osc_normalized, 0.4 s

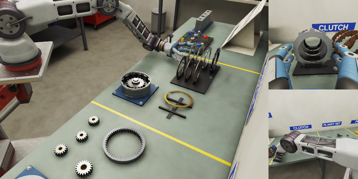R 1038 61 953, 74 -67 0, -67 -74 -1, 120, tips 18 -68 147, 18 68 147, -18 68 147, -18 -68 147. Base. Camera 586 -927 1524, 11 78 -62, 99 -15 -1

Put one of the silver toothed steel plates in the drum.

[0.029, -0.027, 0.002, 0.000, 0.000, 0.000, -0.82, 0.000, 0.026, -0.002, 0.000, -0.020, -0.001, 0.000, -0.020, -0.003, 0.000, 0.020, -0.001, 0.000, 0.000, 0.000]
